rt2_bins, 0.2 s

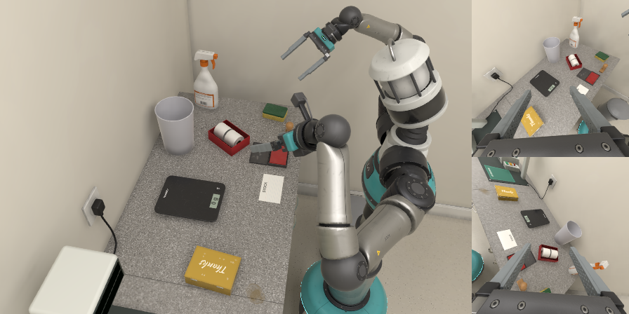R 344 -297 384, 68 42 -60, 72 -56 41, 80. L 367 126 441, 57 -46 -68, -68 -73 -9, 80. Camera 314 850 1152, 13 -67 -73, -98 -19 1

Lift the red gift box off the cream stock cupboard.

0 128 128 118 128 128 128 0 128 128 119 128 128 128 0
